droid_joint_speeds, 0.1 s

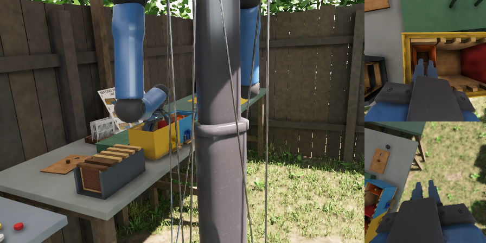R joints 35 7 133 10 -109 -11, 448 -433 342, 51 -16 -85, -31 -95 0, 19. L joints -33 -20 116 -26 -82 61, 372 144 120, 44 24 -87, 47 -88 -1, 12. Torso joints 825. Base. Camera -950 395 505, 92 -30 -25, -32 -95 -6

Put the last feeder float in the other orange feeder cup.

[0.00, 0.00, 0.00, 0.00, 0.00, 0.00, 0.79, 0.00, 0.00, 0.00, 0.00, 0.00, 0.00, 0.71, 0.000, 0.000, 0.000, 0.00]
